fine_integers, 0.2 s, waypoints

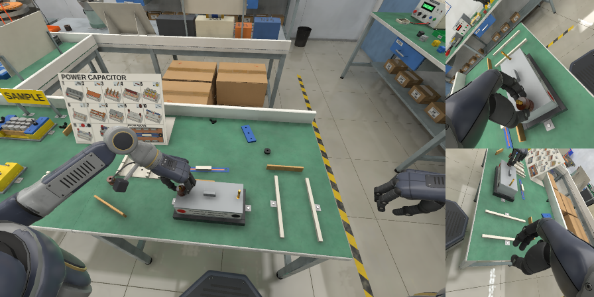R 333 -377 207, 0 0 -100, 42 91 0, 15, tips 15 32 124, 24 62 125, 6 62 125, -10 40 66, -21 39 59. L 377 170 111, 2 -1 -100, -1 100 -1, 20, tips 15 -26 124, 24 -62 125, 6 -61 126, -10 -43 56, -22 -42 51. Base. Head 6 50. Camera 109 8 650, 64 7 -77, 11 -99 0
33280,-37738,20707,-6798,-30629,58,1547,1507,3170,12389,2418,6224,12523,599,6209,12500,-979,3980,6586,-2134,3879,5934,37673,17010,11084,-231,31221,-230,2010,1514,-2617,12449,2364,-6196,12525,623,-6056,12570,-1043,-4310,5566,-2195,-4196,5063,0,0,0,1098,8743

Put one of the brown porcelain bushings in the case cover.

33316,-37750,20696,-6678,-30738,94,1615,1523,3177,12390,2403,6230,12456,594,6167,12458,-983,3979,6588,-2067,3890,5892,37682,17008,11090,-246,31358,-134,460,1534,-3642,12191,2261,-5747,12381,610,-5556,12370,-1066,-4341,5552,-2150,-4195,5053,-18,21,1,1076,8697
